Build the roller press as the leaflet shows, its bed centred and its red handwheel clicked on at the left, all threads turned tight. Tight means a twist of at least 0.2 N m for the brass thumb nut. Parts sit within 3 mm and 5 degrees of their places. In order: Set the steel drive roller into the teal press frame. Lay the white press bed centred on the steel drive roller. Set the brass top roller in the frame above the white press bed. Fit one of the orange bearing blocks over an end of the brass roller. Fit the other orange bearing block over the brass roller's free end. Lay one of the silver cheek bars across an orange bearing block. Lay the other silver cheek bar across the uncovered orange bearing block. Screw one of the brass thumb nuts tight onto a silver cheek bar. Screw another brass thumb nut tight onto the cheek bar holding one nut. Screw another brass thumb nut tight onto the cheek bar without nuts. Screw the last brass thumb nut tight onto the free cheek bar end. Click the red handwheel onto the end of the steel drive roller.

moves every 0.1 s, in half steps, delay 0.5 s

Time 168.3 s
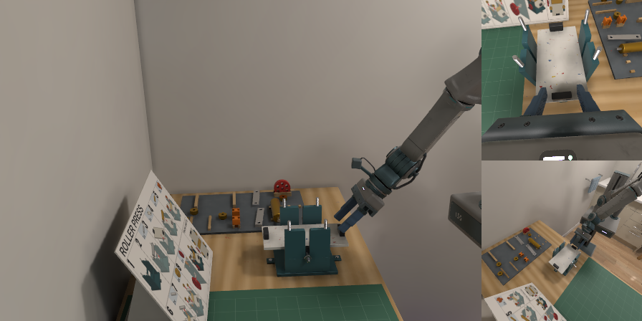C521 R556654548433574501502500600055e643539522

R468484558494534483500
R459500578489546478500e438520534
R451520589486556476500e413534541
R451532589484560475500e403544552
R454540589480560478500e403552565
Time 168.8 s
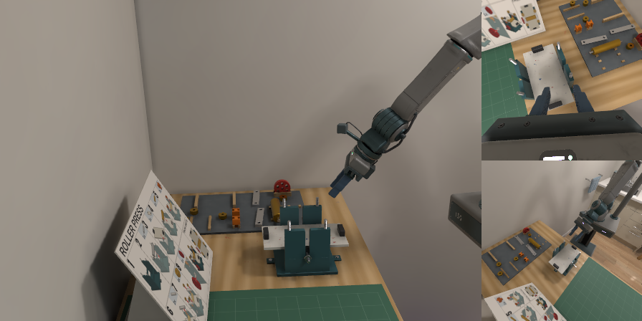C521 R551636558445582516529500596042e647529548

R454546584478560481500e407560581
R454552580477558483500e415568593
R455554578477556487500e426578598
R454556575478550490500e435584597
R452558574479546493500e444590597
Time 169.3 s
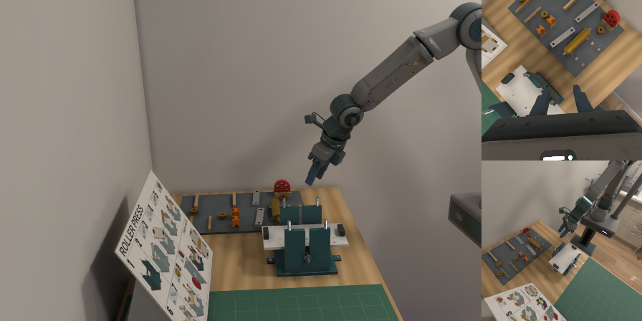C521 R540638577470592525565500576042e631535557

R454560568481540497500e453594593
R455560565485534499500e465598588
R465548551487526499500e476586569
R475532537491518500500e486562547
R488518518497510501500e493534526
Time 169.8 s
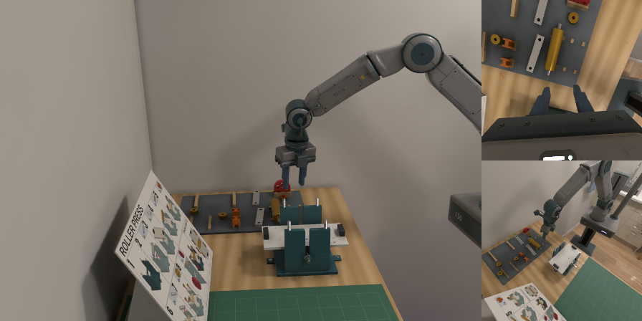C521 R527654600497599512595500530042e606559586

R494506506
hold
hold
R500502500
R500510500
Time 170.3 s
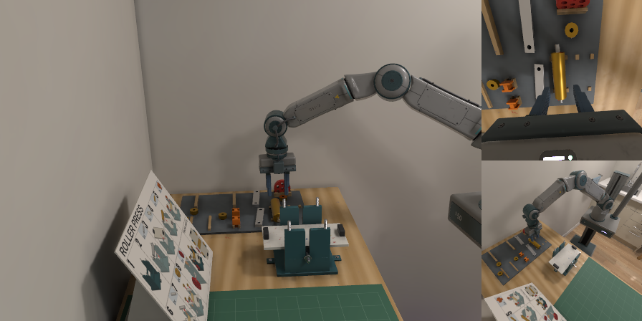C521 R518666613501600500600499505042e600579602

R500522500
R499538502e497526519
R499548502e497536526
R498550504497500501500e496538523
R498542499e500532521
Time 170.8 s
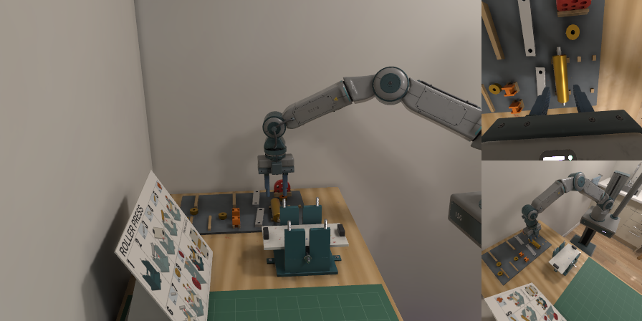C521 R517667614500600500600500504042e600579602

R500532500e499526518
R502524501e500518512
R500512500e502508505
Re499504502
hold
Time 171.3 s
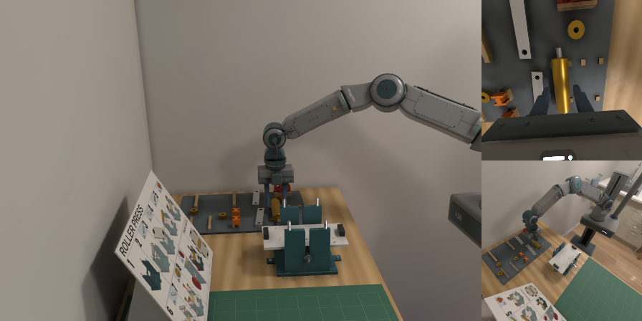C521 R517677614500600500600500504042e599586606

hold
R500498500500500500478
hold
R500500500
hold
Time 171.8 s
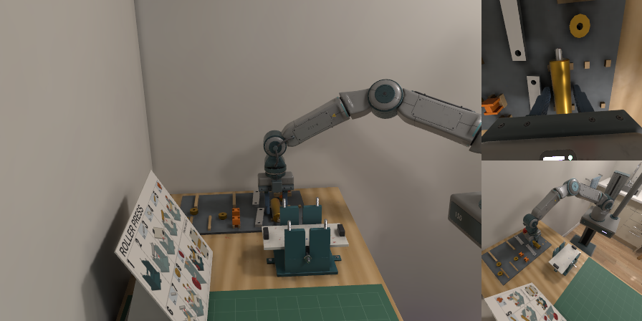C521 R517682614500600499600500504042e599590609

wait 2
R500484500
R498464499
R499432497e514474508
R504406493e519460506
R505392482e521446495
R508392468
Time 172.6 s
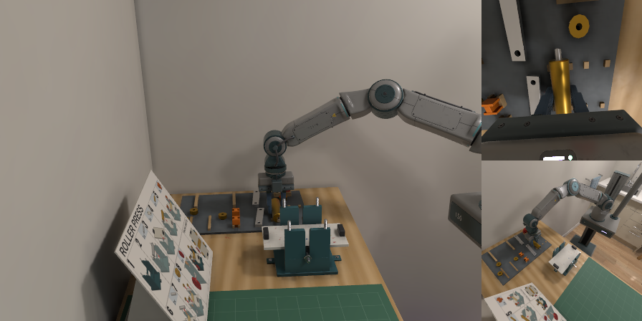C521 R517682614500600499600500504031e599590609

R512400449
R514408437
R518420421
R521434411
R523448403
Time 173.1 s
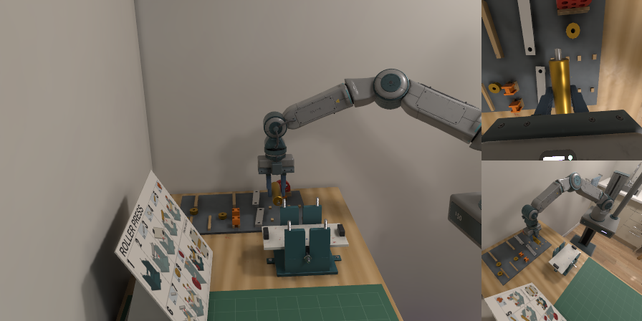C521 R518661611500600499600500504031e604578608

R525462397
R526476394
R526488391498500499500
R525502393
R524514394
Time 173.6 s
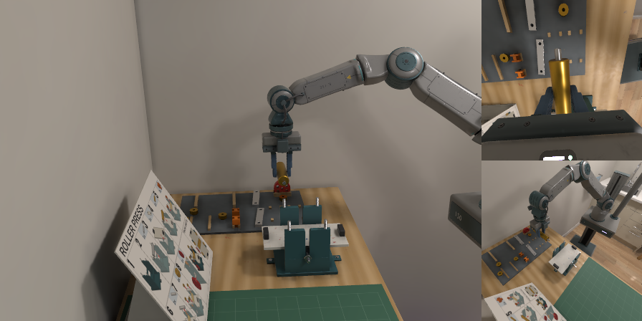C521 R522640592500600499600501504031e609563600

R522530402
R519540415
R514538441
R508530468
R504516489
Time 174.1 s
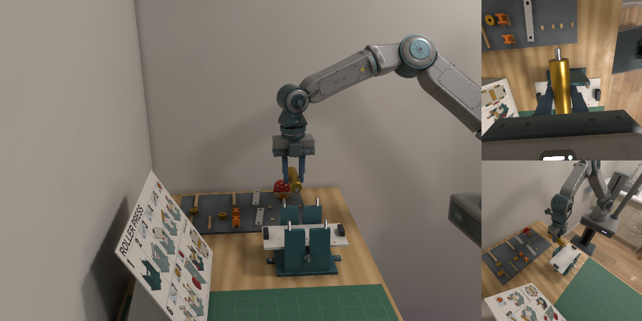C521 R529638563500600499600500504031e610556589

hold
hold
hold
hold
R501506503
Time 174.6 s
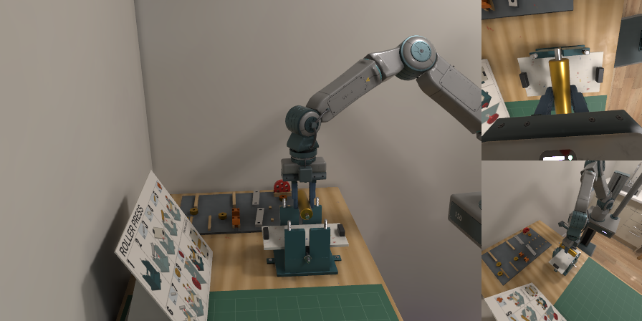C521 R533647547500600498600500504031e607557584

R501516503497502501500
R501522503
R500524500
R500530500
R500538500
R500538500
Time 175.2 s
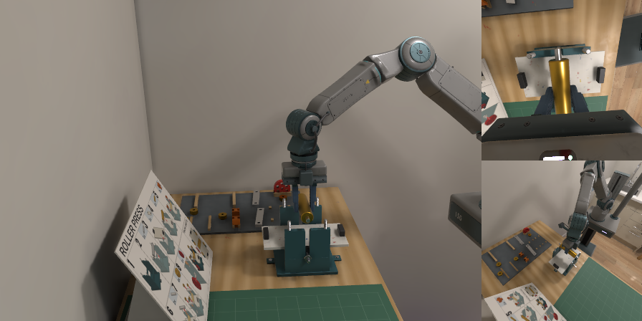C521 R533648547500600498600500504031e607557584

R500532500
R500524500
R500518500
R500512500
R500508500
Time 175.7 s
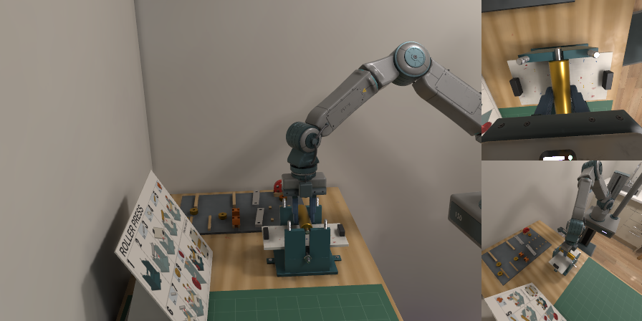C521 R533657547500600497600500503031e605560585

hold
R500500500
hold
hold
R500500500500500500513
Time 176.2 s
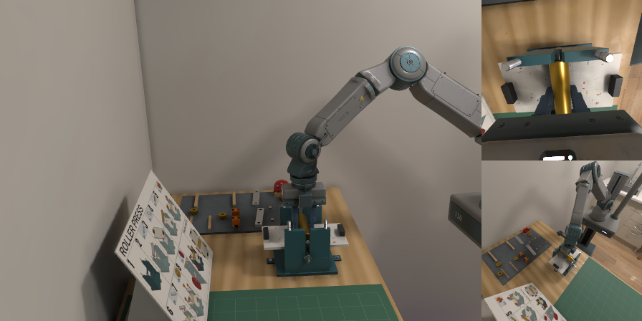C521 R532664547500600497600500503031e602564585

hold
hold
hold
hold
hold
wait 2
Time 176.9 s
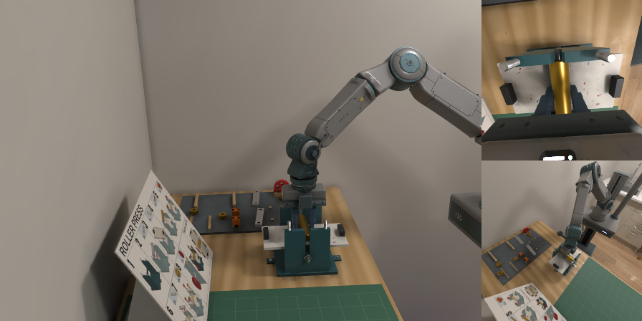C521 R532664547500600498600500503031e602564584

R502486501
R502466501
R500436500
R499416502
R496408507504494500500
R490414518509484500497e515480497
R470434543518470501500
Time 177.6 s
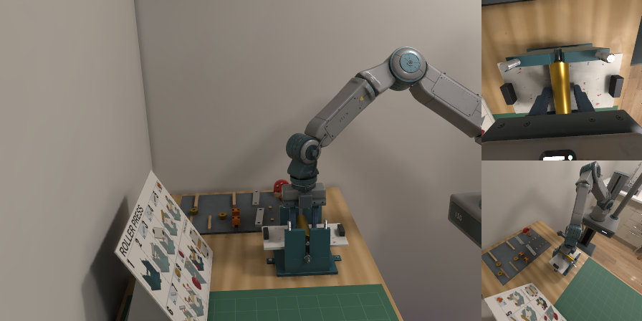C521 R533662547500600497600500503044e603562584

R448460574528456504500
R435484590534446509500
R432500590535440515500
R436512583535438519500
R438518575533438523500
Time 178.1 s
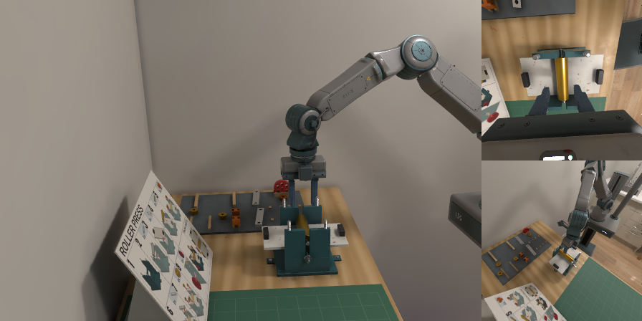C521 R532642549499600500600501509041e608556584

R443524567529440525500
R446526561526442528500
R446532557521442532500
R449538552518442533500
R455542544513448530500e506512535
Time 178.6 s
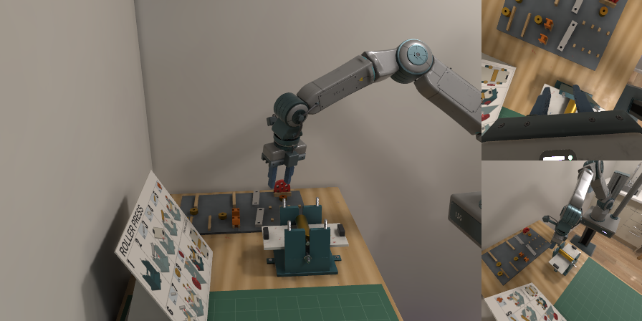C521 R516638570483595525584500554041e606559584

R463544534508456527500e498516524
R468546530506460526500e493522526
R474552522505464521500e492546560
R479556518501466519500e501578603
R480552519499470518500e509596617
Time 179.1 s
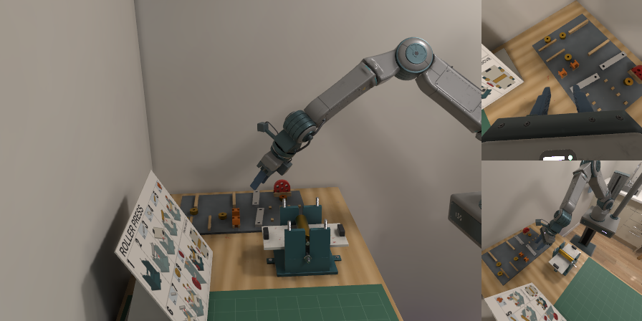C521 R501645586446579527544500590041e609558591

R485542515499476518500e511590597
R490532506499482513500e510574569
R495520502
hold
hold
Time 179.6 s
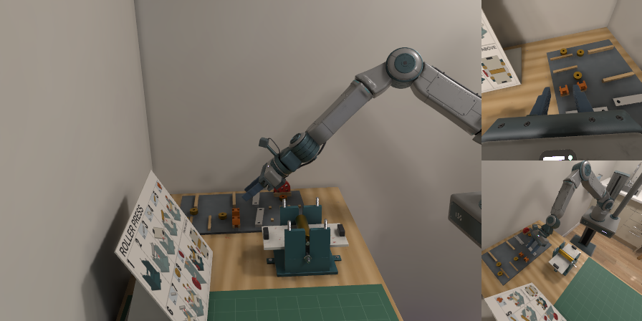C521 R492659594423563506507499600041e608574611

hold
R497510501499500502500
R492520498
R484534496499498502500
R478540495
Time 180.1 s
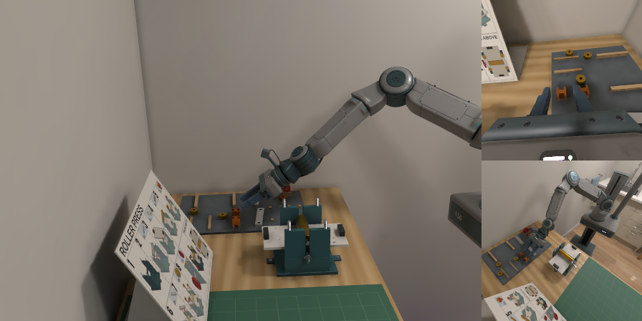C521 R490665596418558498497500600041e610584620

R479544497
R480538498
R485530499
R489520499
R496510500
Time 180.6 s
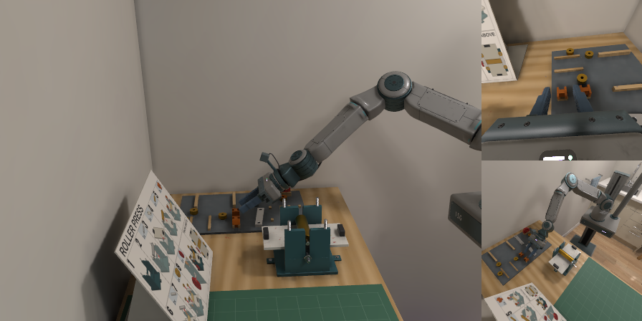C521 R488671595418557497496500600041e607591621

hold
hold
R500500500500500500470
hold
hold
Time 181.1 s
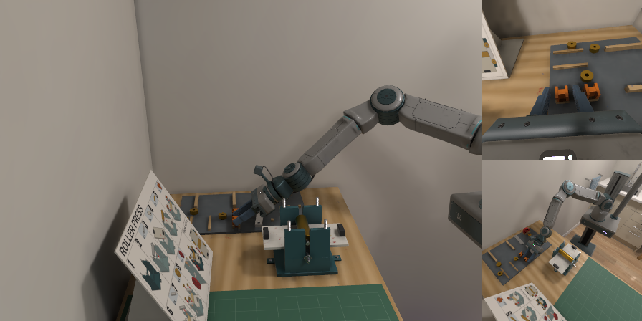C521 R484678595418557496496500600041e604598620

hold
hold
hold
R500484500
R500466500
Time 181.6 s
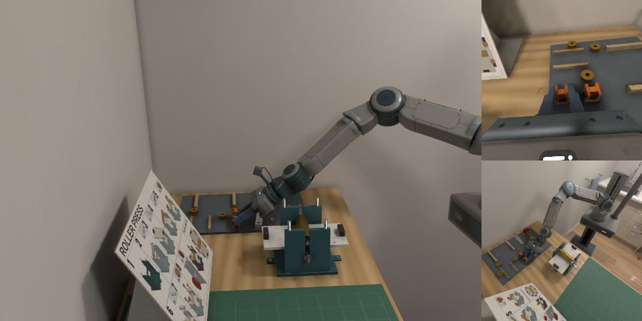C521 R484679595418557496496500600022e604599620

R504440497
R506420494
R512406486
R520404472
R532412458
R541422447
R549436436
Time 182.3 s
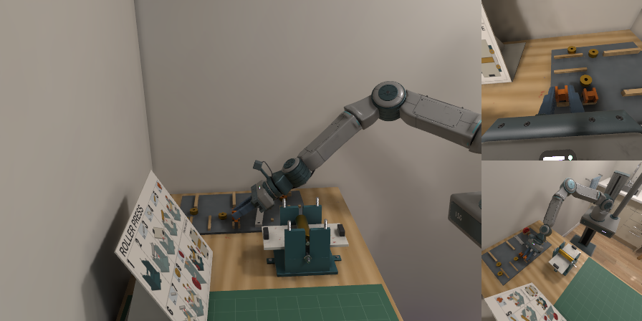C521 R484670594418557496496500600022e605588617

R554448427
R558462423
R560474419500500500500
R561486415
R562492413
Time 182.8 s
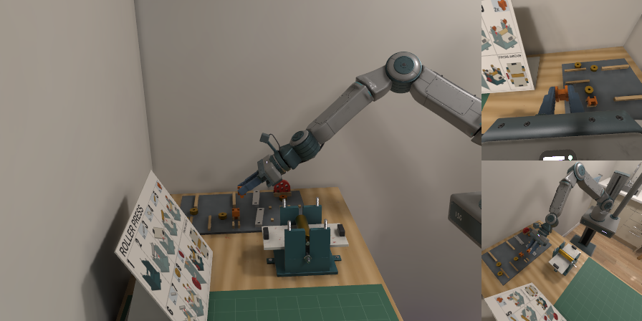C521 R490648586418557497496500600022e611570611

R563500414502500501500
R562506416
R562512416
R560516416
R557520422
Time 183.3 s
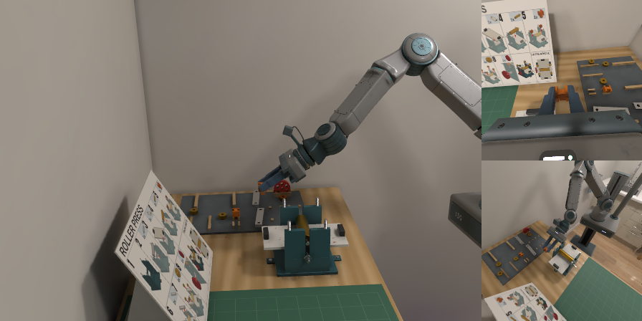C521 R506639565418556497497500600022e618557606

R552524430
R538520448
R525514468
R510508485
R505504496
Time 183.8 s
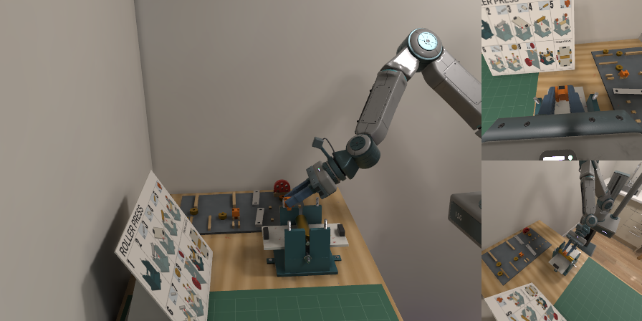C521 R524641541417556497497500600022e615554597

hold
hold
hold
R500504500
R498510499
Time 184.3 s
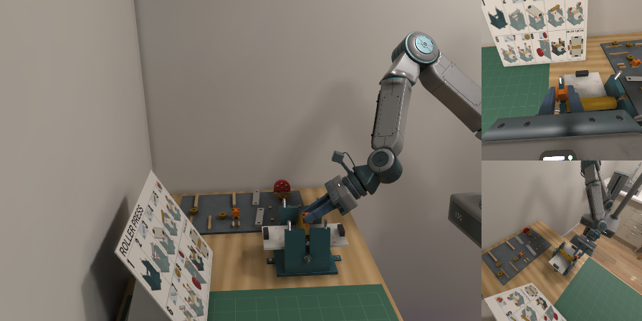C521 R532645531417556497497500600022e612555593

R498512499
R500512500
R502510501
R500512500
R500512500
R500512500
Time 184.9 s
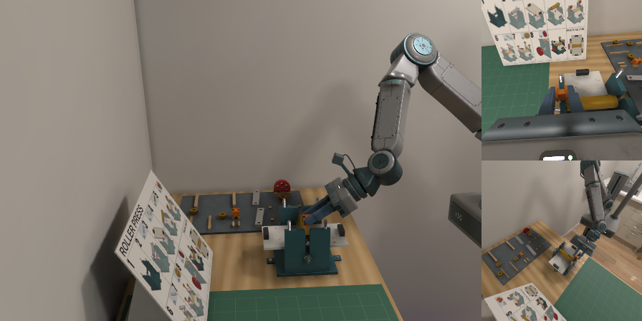C521 R532647530417556497497500600022e611556593

R500510500
R500512500
R500512500
R500512500
R500510500
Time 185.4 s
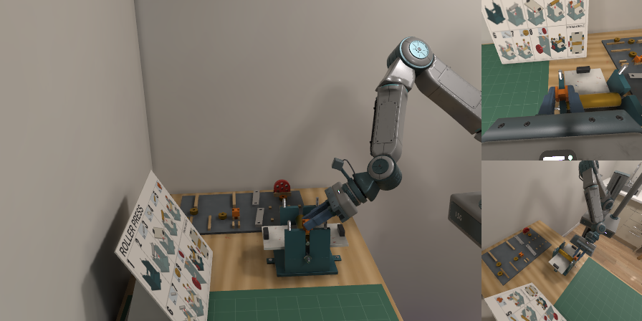C521 R532650530417556497497500600022e609559593

R500510500
R500512500
R500512500
R500510500
hold
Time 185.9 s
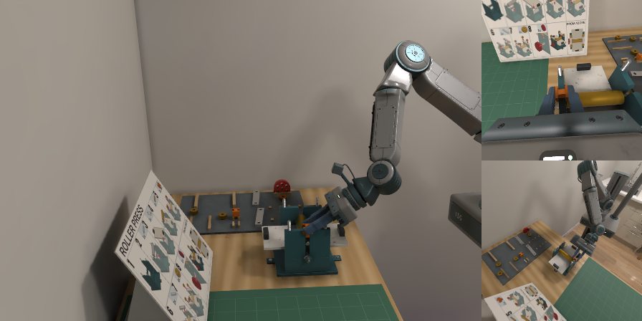C521 R532653530417556497496500600022e607562593

hold
R500502500499500497514
hold
R500500500500500500500
hold
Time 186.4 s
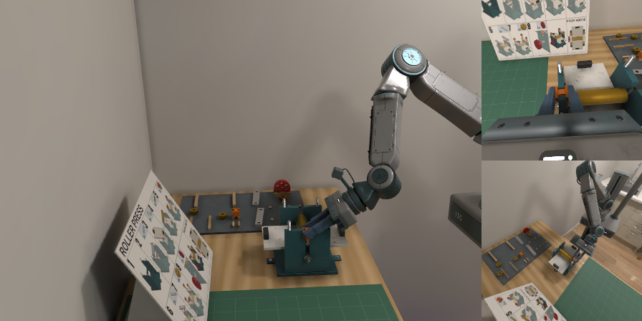C521 R532656530417556497497500600022e605564593

hold
hold
R500484500
R499464502
R501440503
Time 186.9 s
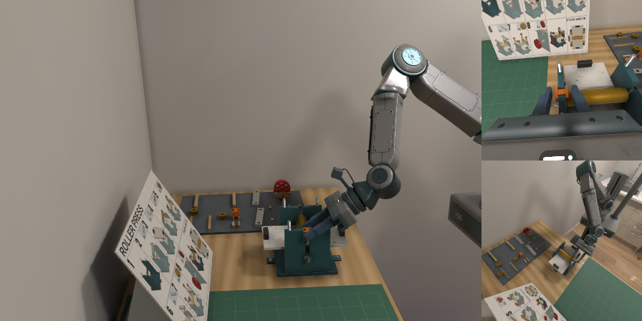C521 R532656530418557497497500600036e605564593

R496428507500500500506
R481434535
R464450565
R454470589
R449484597e527502547
R447494601e518514551
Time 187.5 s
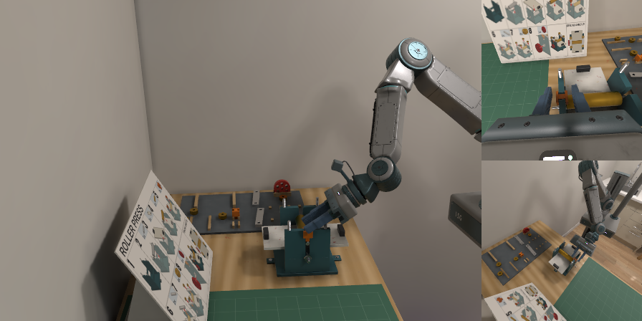C521 R532649531418557497497500600036e610558593

R447502601
R447510601
R447516601500500500500
R448522599
R449526597
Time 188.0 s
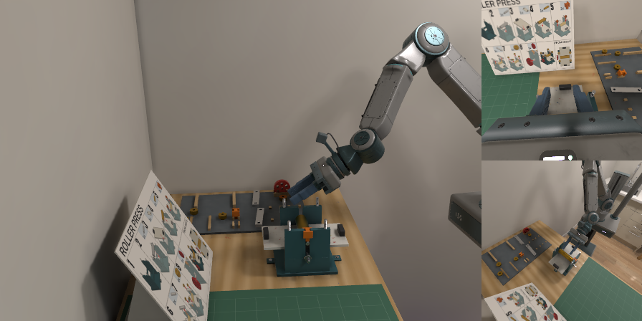C521 R522637548418557497497500600042e621551599

R449532597500500500500
R451540594
R453550590
R456558585
R461566575
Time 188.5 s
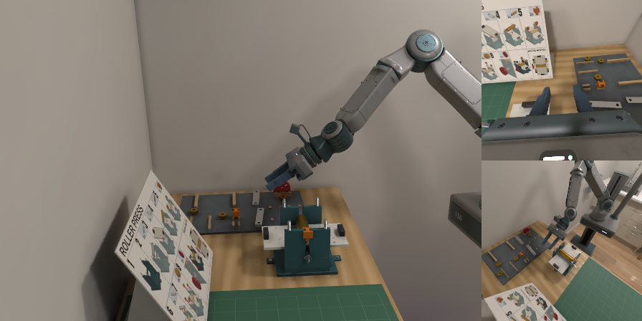C521 R508640574418557497496500600042e622557610

R469570561500500500500
R478560540
R487542523
R495520509
hold
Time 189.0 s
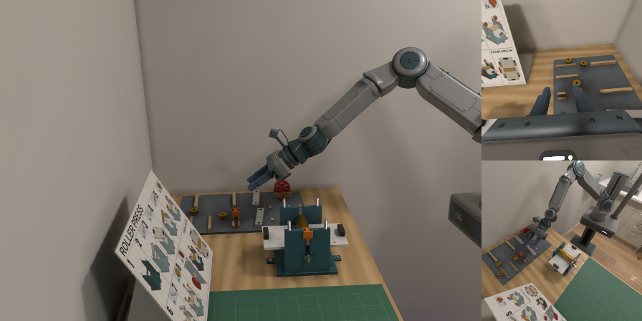C521 R495652599418557497496500600042e616571619

hold
hold
hold
R496508498
R490520497
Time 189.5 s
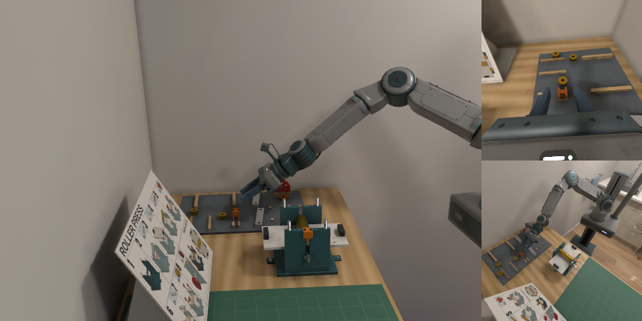C521 R490665609418557497496500600042e612585624

R483534498
R478542499
R478544499
R480538498
R485528499
R490520501
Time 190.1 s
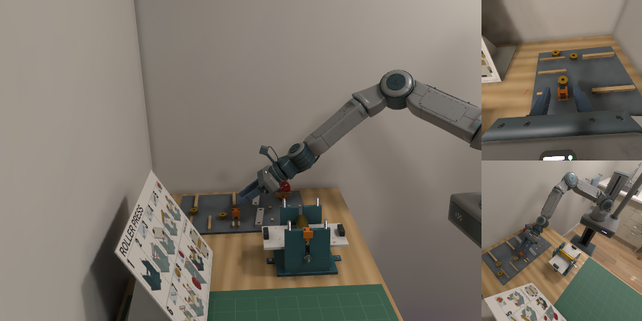C521 R488669609418557497496500600042e610589624

R496510500
hold
hold
R500500500500502500469
hold
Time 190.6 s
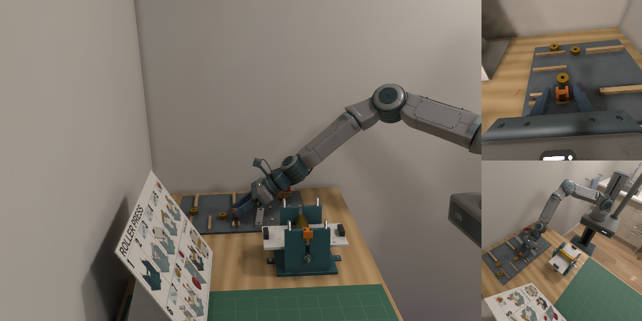C521 R483678608418557497496500600042e606597622

hold
hold
hold
hold
R500486500
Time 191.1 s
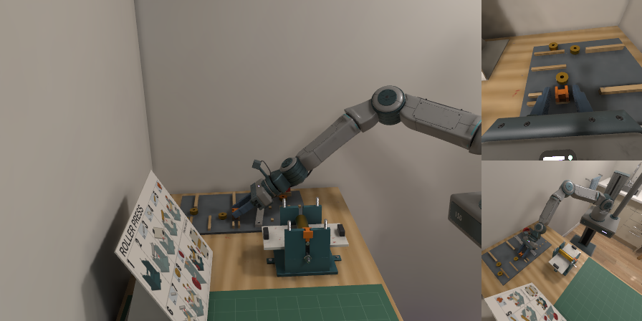C521 R483679608418557497497500600025e606598622

R500468500
R504442497
R506422494
R517410486
R528408474
R541414463
R548422454
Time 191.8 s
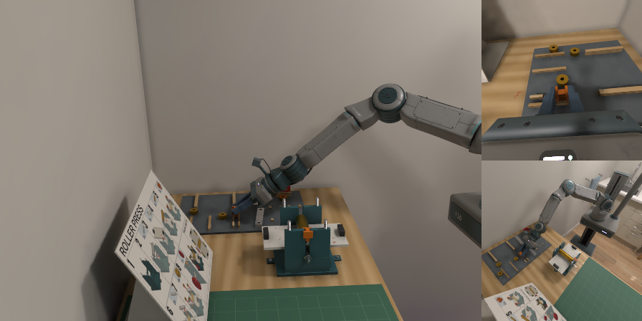C521 R483676608418557497497500600022e606596622

R556434444
R561444438
R567454436
R571464434500498500500
R572476430
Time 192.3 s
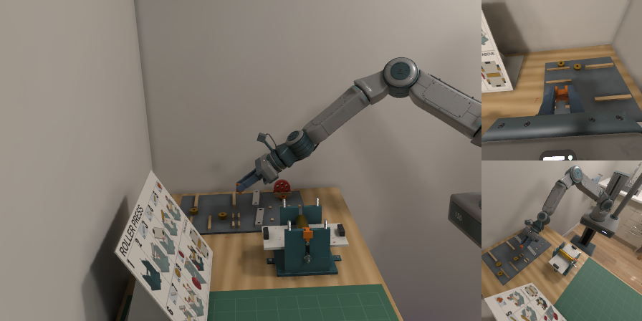C521 R489653603418557498497500600022e612574616

R573486429e533462486
R573496429e524470486
R572508428e516482493
R565524435e502500501
R555536446
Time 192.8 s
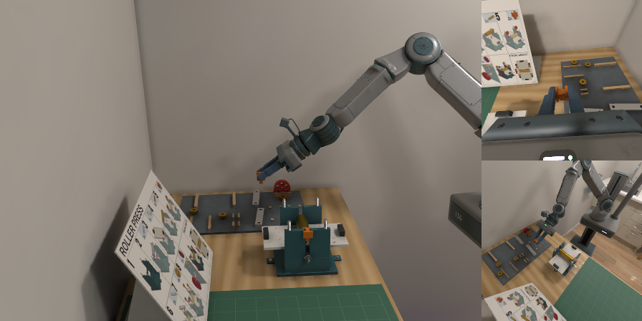C521 R508638585418557497497500600022e626556613

R538536464
R520528479500500500500
R509516491
hold
hold
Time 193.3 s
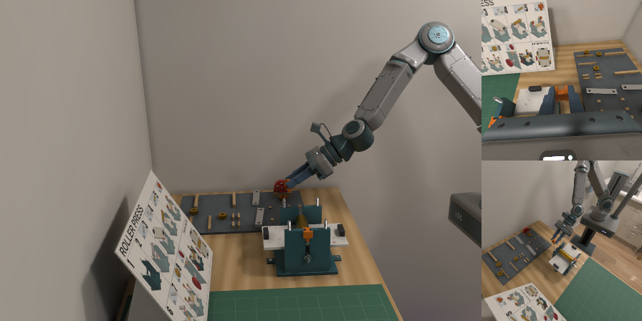C521 R525639569418557497496500600022e630552612

hold
R499502502
R499506502
R499510502
R500510500
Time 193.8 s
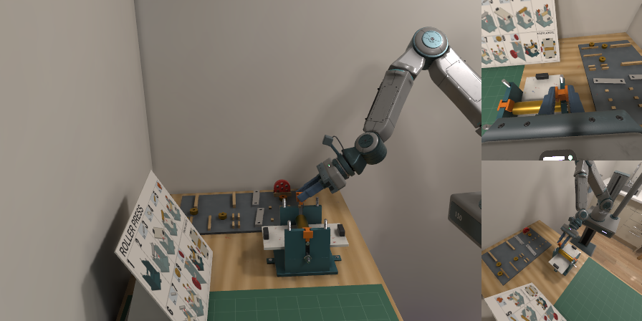C521 R531645563418557497496500600022e627555613

R500510500
R500510500
R500512500
R500512500
R500512500
R500512500
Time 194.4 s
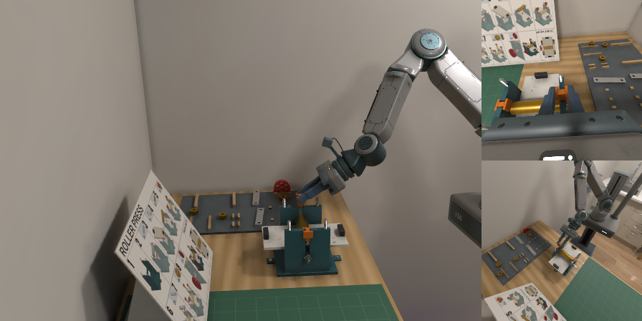C521 R530647563418557497497500600022e626557614

R500512500
R500512500
R500510500
R502510501
R502512501
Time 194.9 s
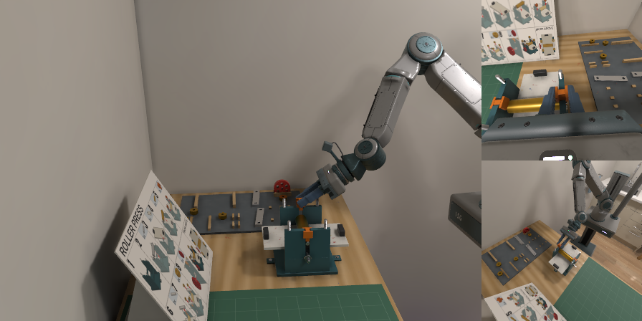C521 R530651563418557497496500600022e624560616

R500512500
R500512500
R500508500
hold
hold
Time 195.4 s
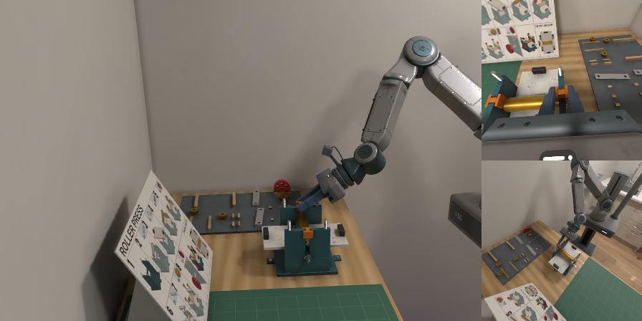C521 R531653563418557497497500600022e622562616

R500502500500500500514
hold
hold
hold
hold
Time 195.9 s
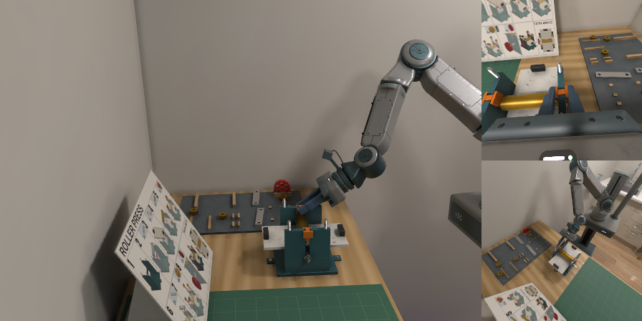C521 R531656563418557497496500600022e621564617

hold
R499484502
R499468502
R500444500501504498500
R497430505500510496496
R480438528499526493500
R461460554499544490500
